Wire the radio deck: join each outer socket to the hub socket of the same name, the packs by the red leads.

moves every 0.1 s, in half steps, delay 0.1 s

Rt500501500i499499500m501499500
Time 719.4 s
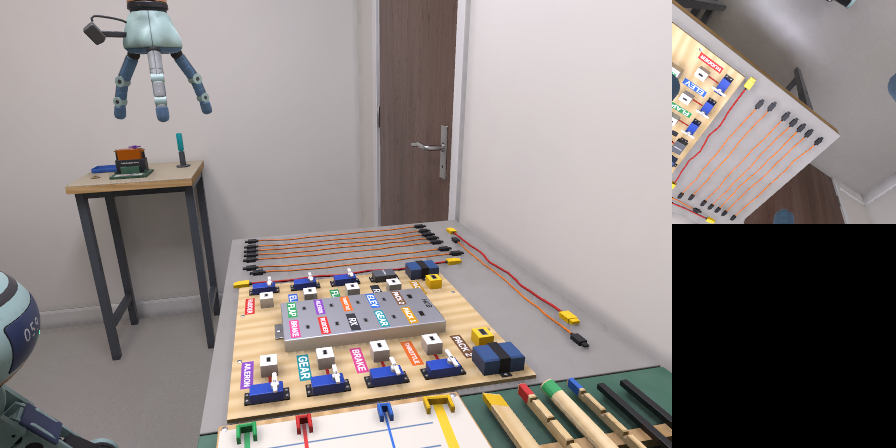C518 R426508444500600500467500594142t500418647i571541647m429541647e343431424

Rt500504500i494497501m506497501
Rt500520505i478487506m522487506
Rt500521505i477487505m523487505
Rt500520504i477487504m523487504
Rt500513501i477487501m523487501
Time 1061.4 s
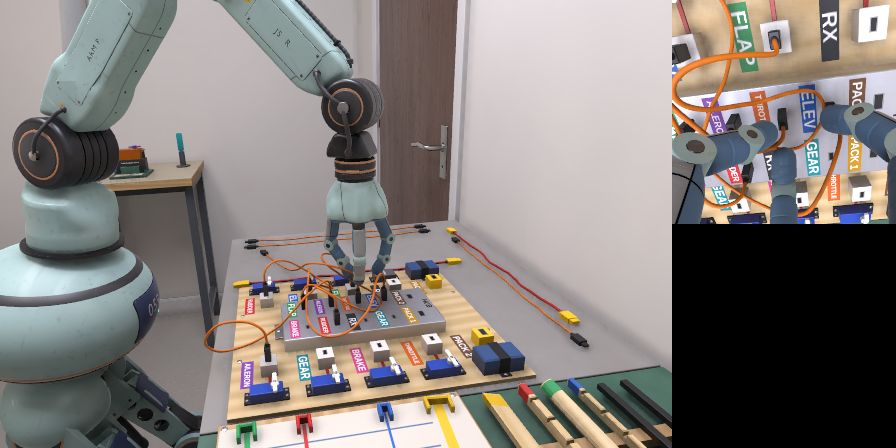C518 R505570412500600500588500453027t500486647i532518647m488507647e442452433

R500496500
R500470500
R496442505500496500500
R479432530500480500500
R462440558500462500500
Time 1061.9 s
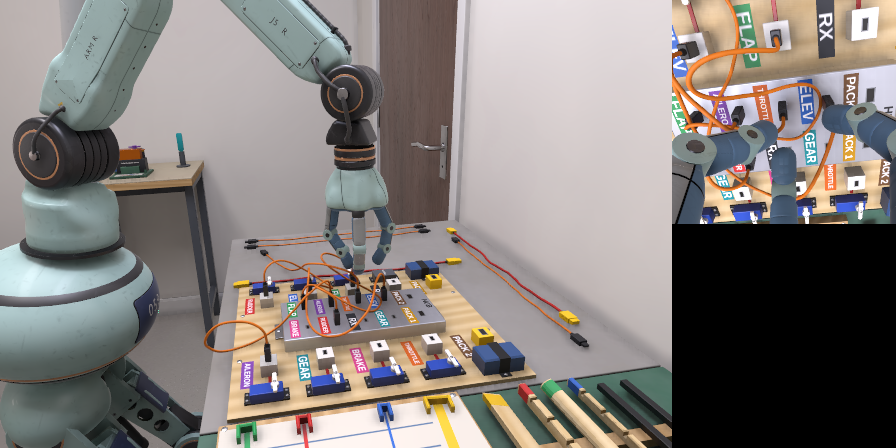C518 R505564412500600500589500454027t500486647i532519647m488507647e439450434

R448460576502450501500
R442480585501444503500
R441492588501440503500
R438500589502438501500
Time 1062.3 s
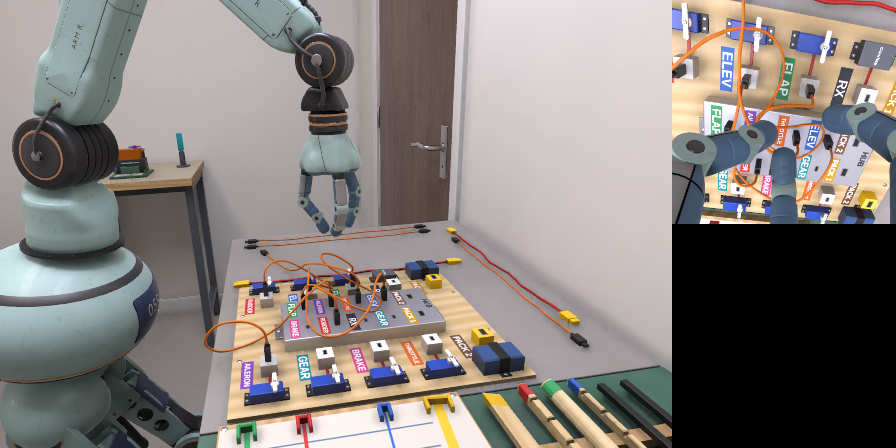C518 R494555427500600500599500487027t500486647i532519647m488507647e426441441

R438508589502440501500
R438514589502440501500
R438520589504440501500
R439526588504442501500
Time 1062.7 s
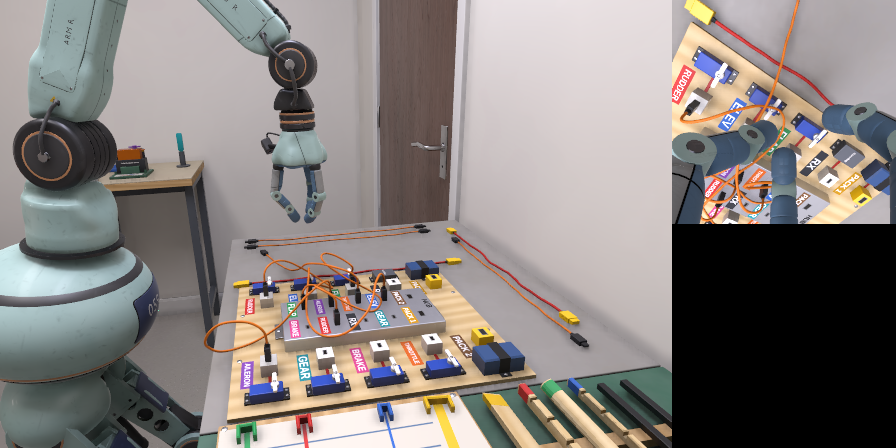C518 R481556447500600500595500532027t500486647i532519647m488507647e415437447

R442532585502444501500
R443538583502444501500
R444548581504446501500
R449558572504452501500
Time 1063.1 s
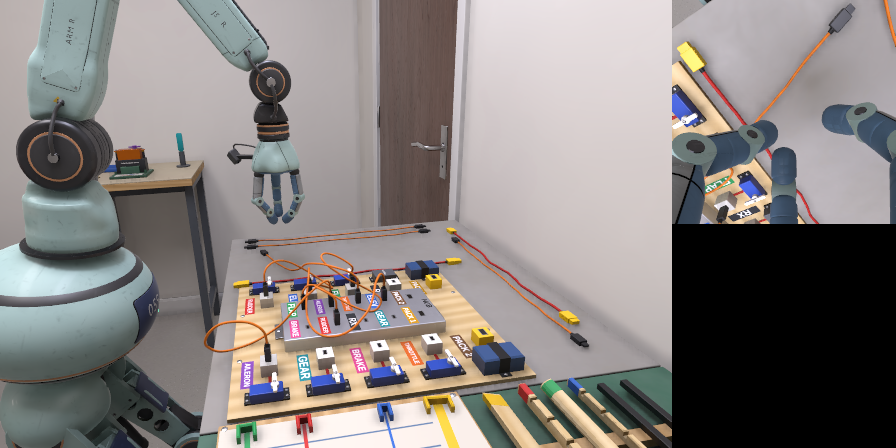C518 R467563465499600501572500569027t500486647i532519647m488507647e412436451

R463560554502464501500
R475554535502476501500
R489532517503488499500
R496512505
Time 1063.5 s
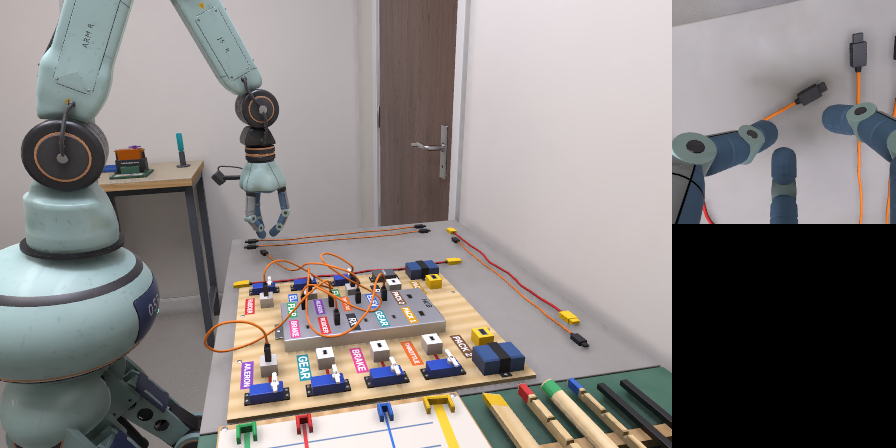C518 R459575477498600501550500587027t500486647i532519647m488507647e419439456

hold
hold
hold
hold
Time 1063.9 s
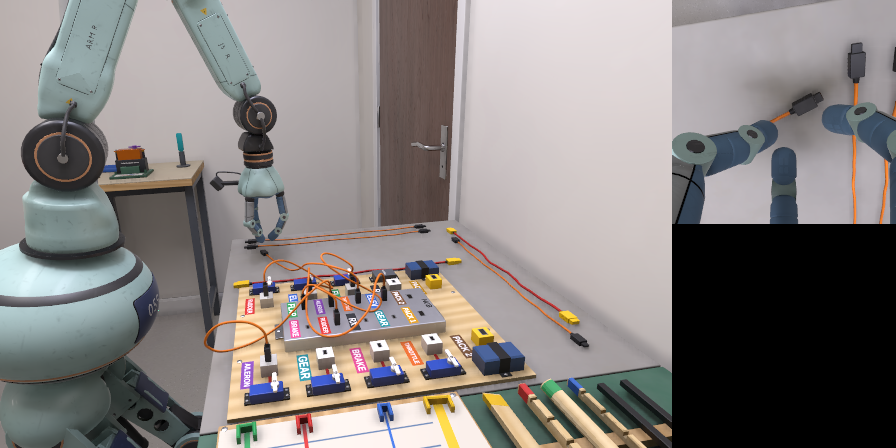C518 R458576478499600502549499587027t500486647i532519647m488507647e420439457

hold
R502498501
hold
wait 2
R499520502498500499500
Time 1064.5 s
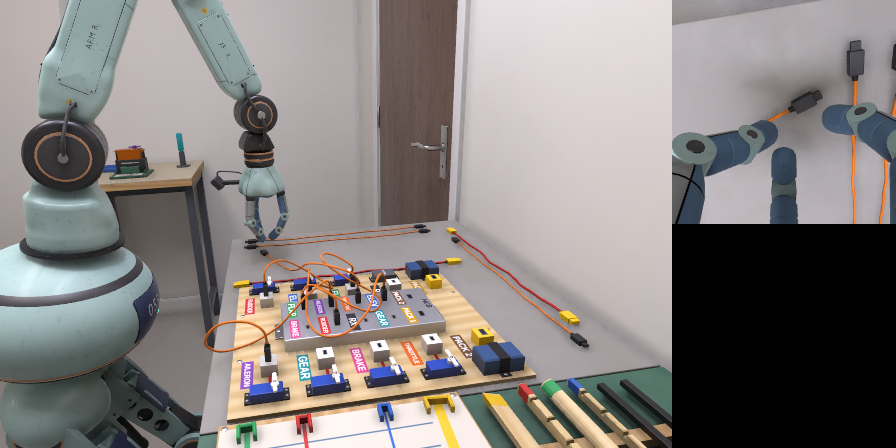C518 R459576478499600502549498587027t500486647i532519647m488507647e420439457

R499538504496500499500
R499540504
R499532502498500499500
R498526499
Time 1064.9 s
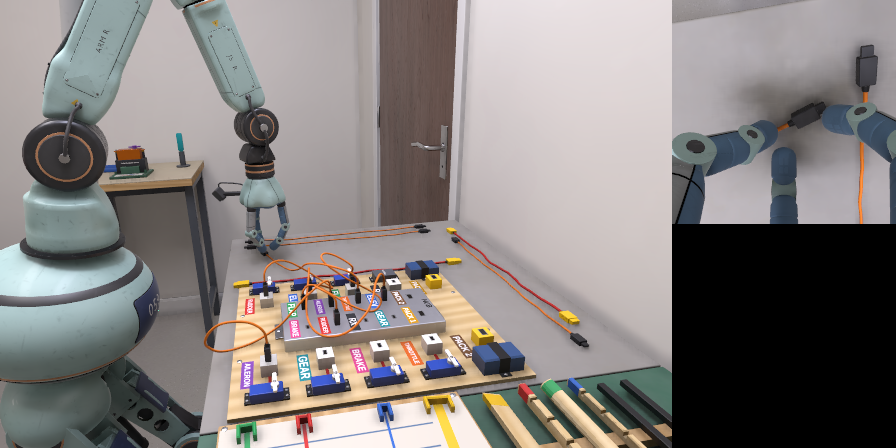C518 R459583478500600500549500587027t500486647i532519647m488507647e425442460

R498522499
R500512500
hold
hold
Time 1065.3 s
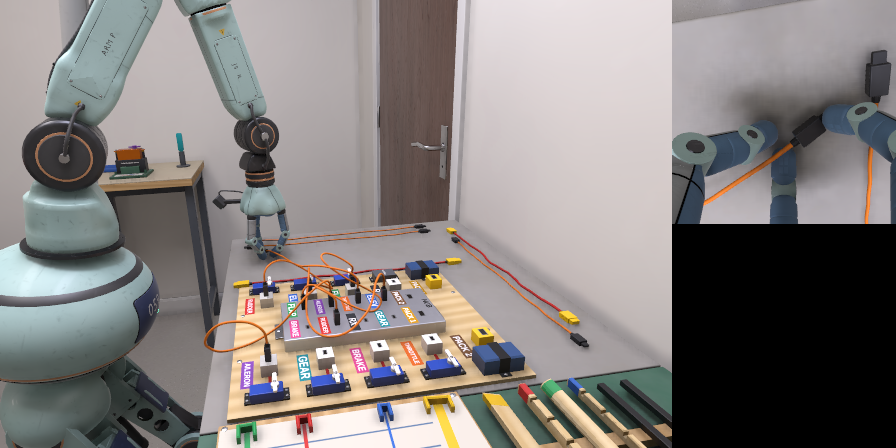C518 R458587478500600500549500587027t500486647i533519646m489506647e429444462

Ri500499501m499501500
hold
Rt500510500m507497500
Rt500511500i501499501m506497500
Rt500511500m507496500
Rt500507499m506496499
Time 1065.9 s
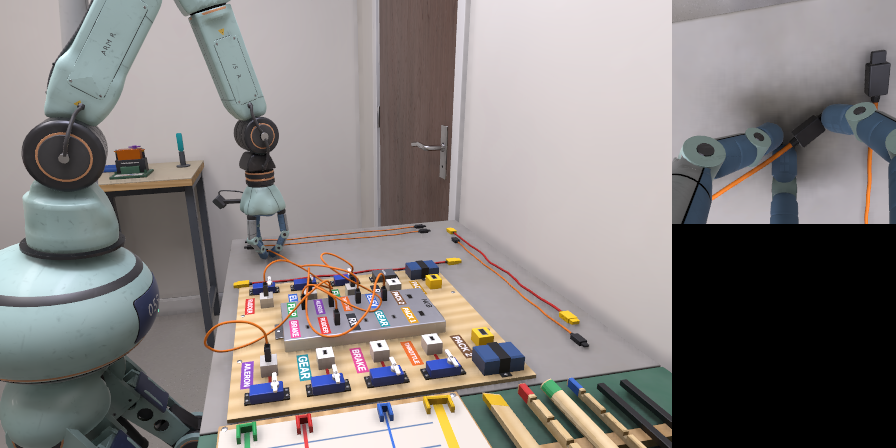C518 R458586478500600500549500587020t500493647i532519647m492505647e429444462

Rt500502498i501500499m506495498
Rt500498498m506494497
Rt500497499i500501498m505494496
Ri499501499m504494494
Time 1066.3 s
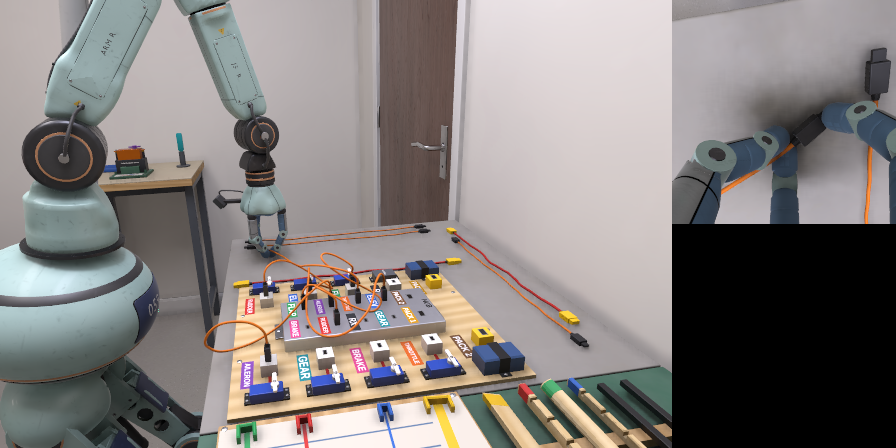C518 R459586478500600500549500587018t500495647i533518647m494504648e428444462

Rt500499500i499501500m502497496
Rm500499499
Ri500500501m500500501
Rm500500501
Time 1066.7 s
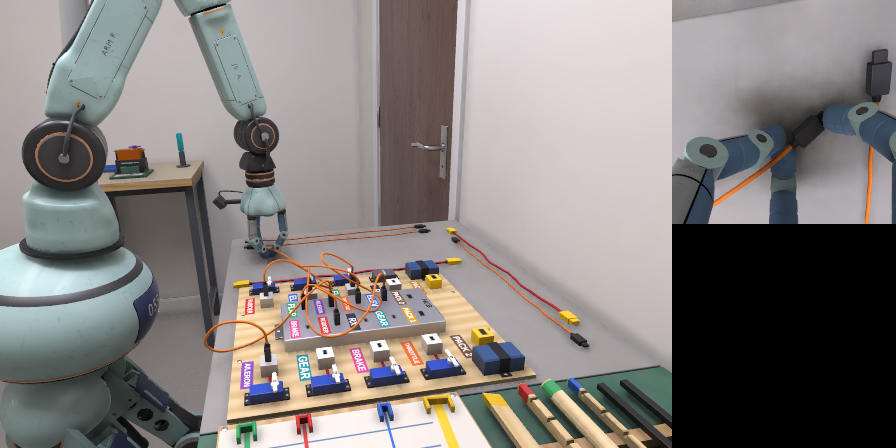C518 R459587478500600500549500587019t500493646i533519646m493504646e429445462

hold
hold
R499490497509502506500i500499500m501500500
R500480494516502509500
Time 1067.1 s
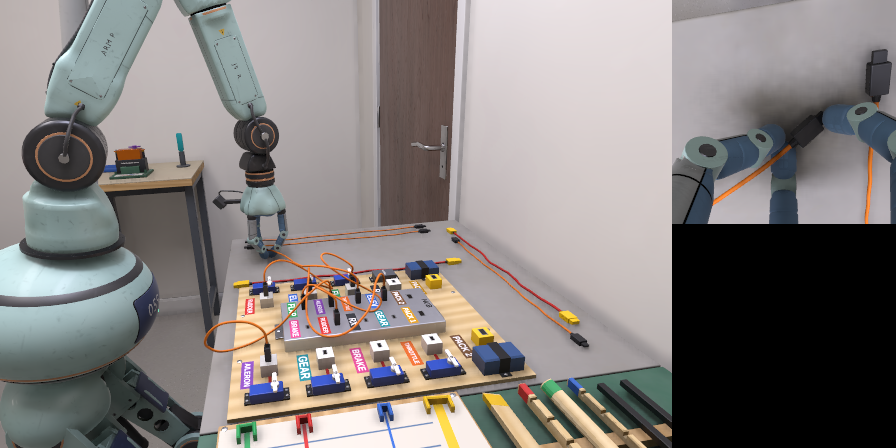C518 R459587478500600500549500587020t500492647i533519647m493504647e429444462

R503478493523504512500
R503482493528504516500m500500499
R504484495530504516500
R504484495530506516500
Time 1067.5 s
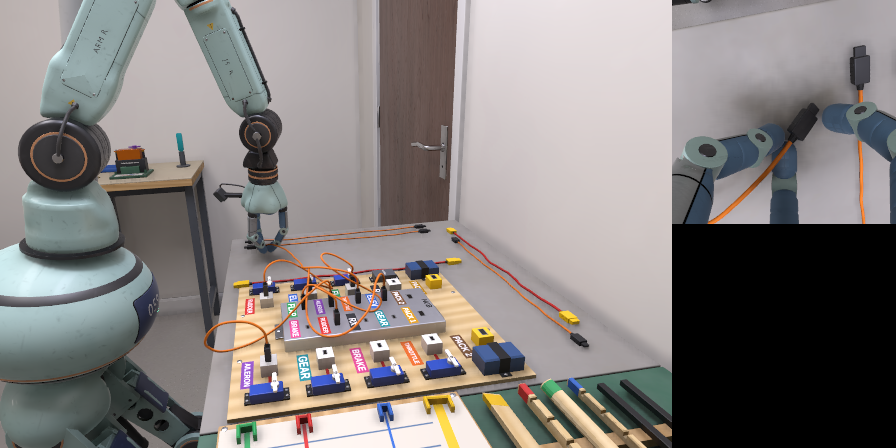C518 R458582478491598517551490585020t500492647i533519647m493504647e428443456

R502484494534506518500
R502484494534504518500
R503490497523502513500m501499500
hold
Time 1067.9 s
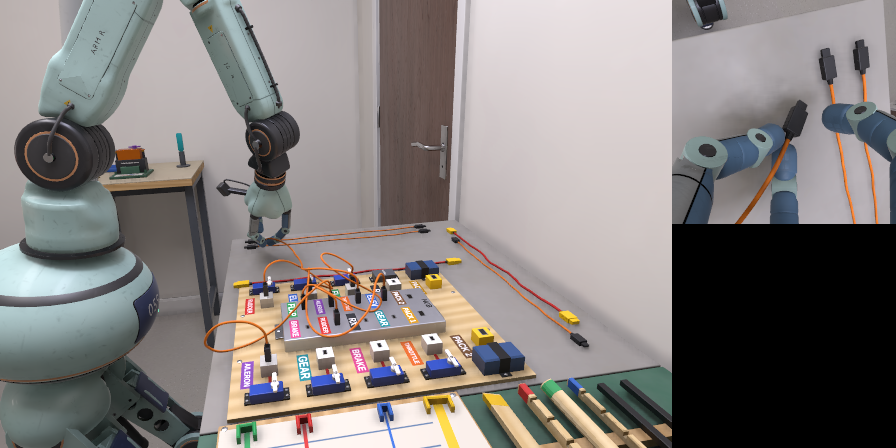C518 R459578477480589540557477579021t500492647i533518647m492505646e433445450

hold
hold
hold
hold
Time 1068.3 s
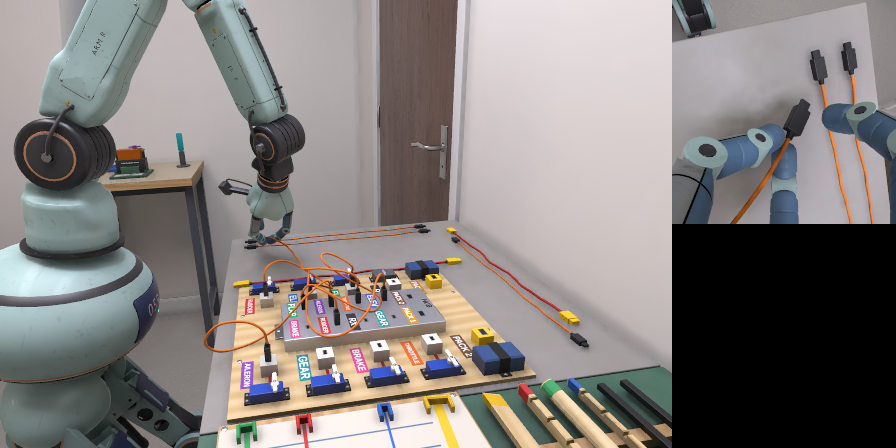C518 R459578477478587543557476578020t500492647i533518647m493504647e434446449

hold
hold
Ri487493500
Ri491495503
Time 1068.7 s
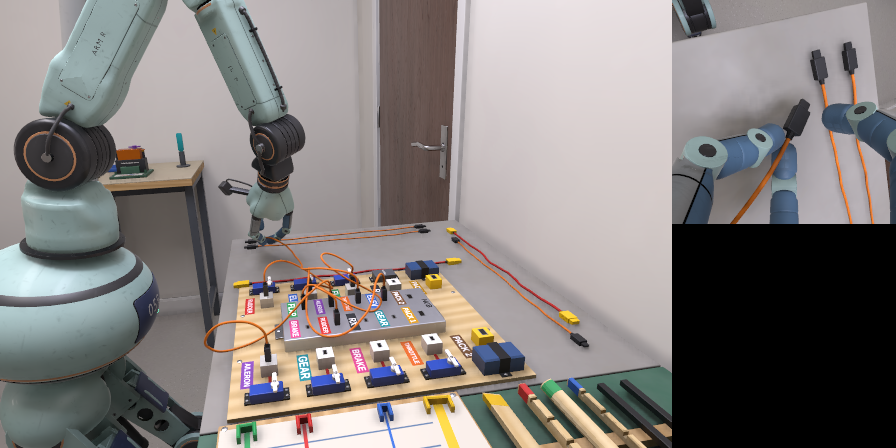C518 R459578477478587543557476578020t500492647i533518647m493504647e434446449

Ri491495503
Ri491495502
Ri488493499
Ri486492498
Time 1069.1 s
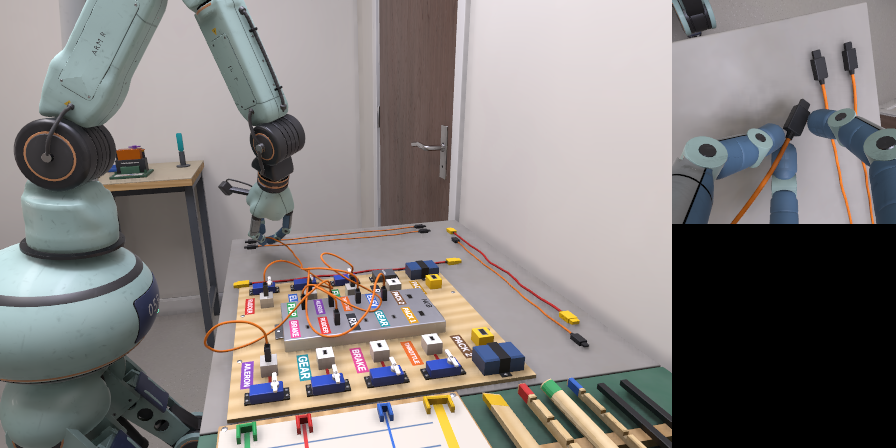C518 R459578477478587543557476578013t500492647i523513650m493504647e434446449

Ri488493497
Ri490494497
Ri487493495
Rt500502499i486492494
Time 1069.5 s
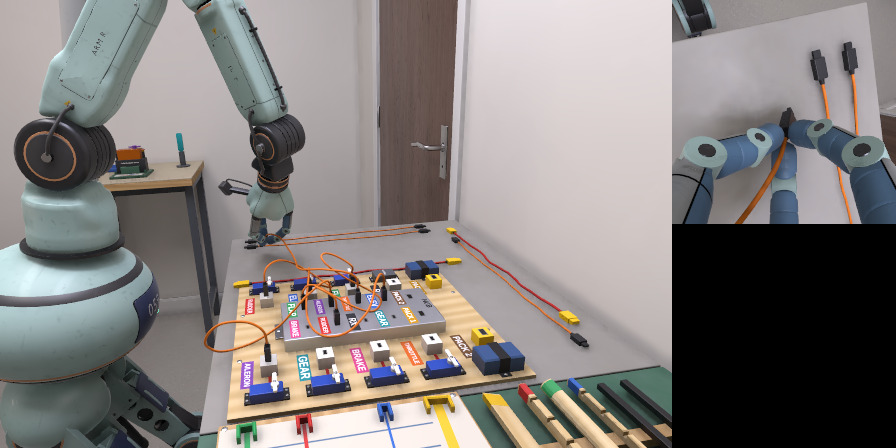C518 R459578477478587543557476578003t500491647i510506648m493504647e434446449

Rt500503499i487493493
Rt500505498i487493492
Rt500506497i489495492
Rt500507496i491497494
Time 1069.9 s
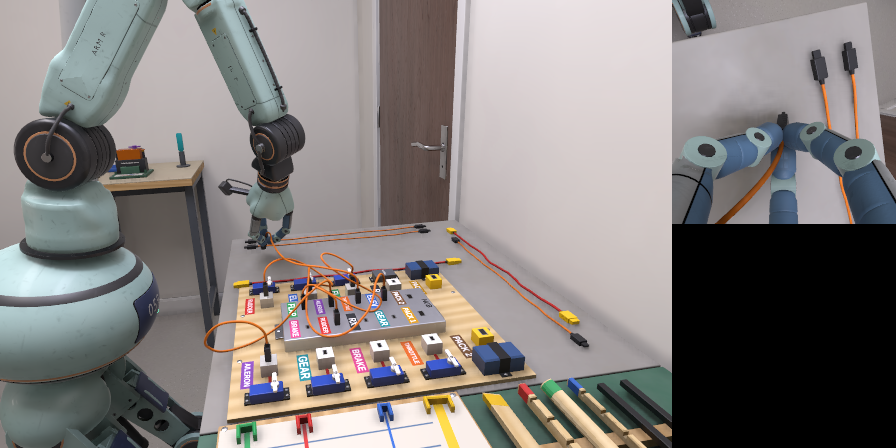C518 R459578477478587543557476578001t500491647i507504648m492504647e434446449

R501494498
R506470491500504500500
R513442484497508501500
R523422468492512503500
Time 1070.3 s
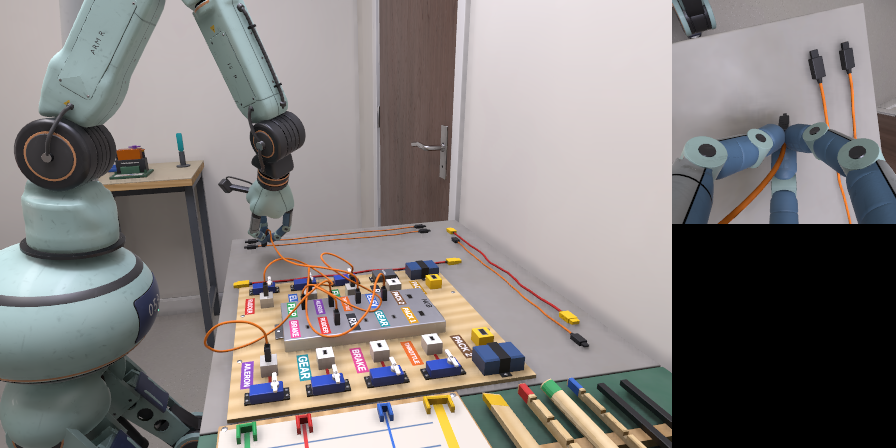C518 R460575477478587543558476578001t500492646i507505647m492504647e432445448

R533416455489516506500
R543426442486522507500
R552446430484528507500
R557470422483532506500
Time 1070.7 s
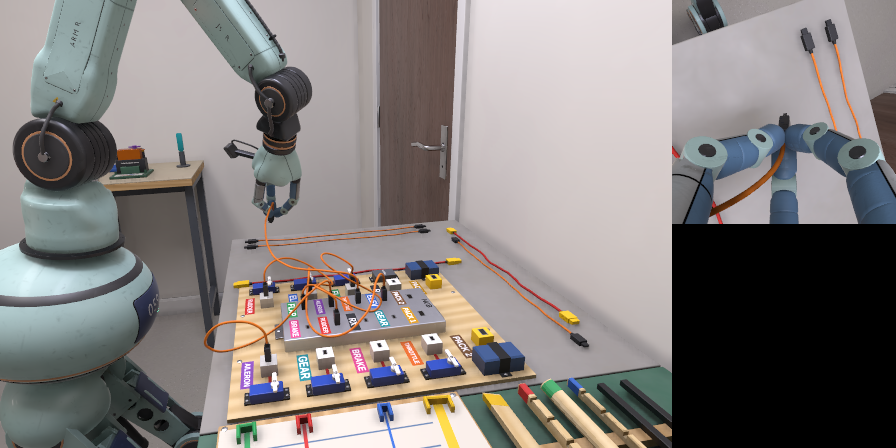C518 R466558467480590539568484571001t500492646i507505647m492504647e420438446

R561488417482534508500
R562498415482534508500
R563500413481534505500
R563502413481536503500
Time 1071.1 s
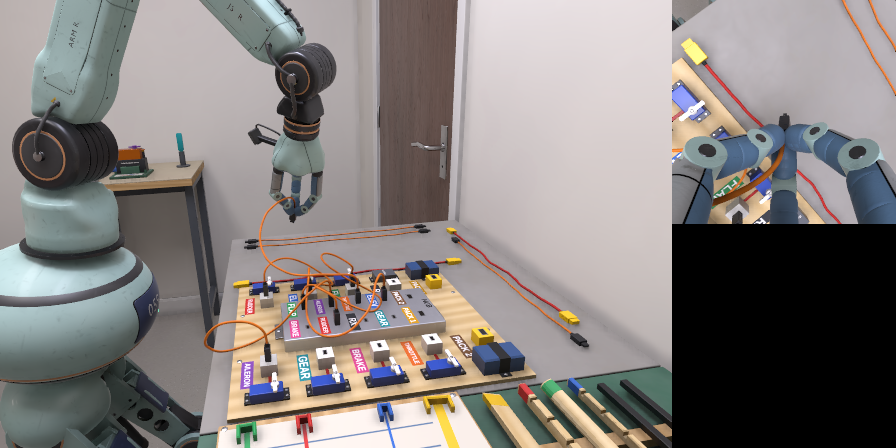C518 R480554449484594531585497553001t500492646i507505647m492504647e424440442

R563502413481536503500
R562502415482536501500
R562500415482536501500
R562500415483536500500
